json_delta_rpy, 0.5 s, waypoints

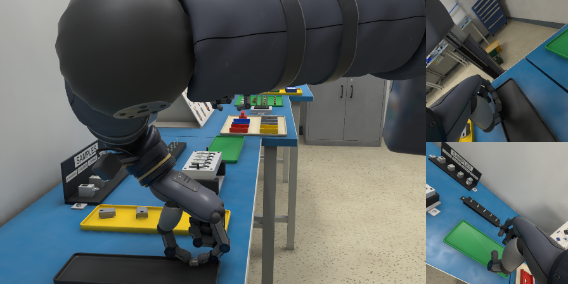R 553 -306 110, 0 0 -100, 94 33 0, 22, tips 17 21 107, 17 72 108, 6 44 74, -10 41 66, -21 39 60. L 348 257 6, 0 0 -100, 95 30 0, 2, tips 18 -33 107, 19 -57 108, 6 -44 72, -10 -40 64, -22 -39 57. Base. Camera 73 739 331, 44 -86 -26, -89 -45 -1

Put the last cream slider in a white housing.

{"right": {"position": {"x": -0.2, "y": 0.0, "z": 0.1}, "thumb": {"thumb_x": -0.5, "thumb_y": 0.2, "thumb_z": -0.6}, "index": {"index_x": 0.0, "index_y": -0.1, "index_z": -0.1}, "middle": {"middle_x": 0.0, "middle_y": 0.1, "middle_z": -0.1}, "ring": {"ring_x": 0.0, "ring_y": -0.5, "ring_z": 0.4}, "little": {"little_x": 0.6, "little_y": 0.2, "little_z": -0.7}}, "left": {"position": {"x": 5.2, "y": -8.9, "z": 38.5}, "rotation": {"roll": 0.0, "pitch": 0.0, "yaw": 0.3}, "grip": 0.00, "thumb": {"thumb_x": -0.2, "thumb_y": -8.5, "thumb_z": -4.2}, "index": {"index_x": 1.0, "index_y": 7.7, "index_z": -3.7}, "middle": {"middle_x": 0.1, "middle_y": -0.1, "middle_z": -5.6}, "ring": {"ring_x": 0.0, "ring_y": 0.0, "ring_z": -4.2}, "little": {"little_x": 0.8, "little_y": -1.0, "little_z": -3.8}}}
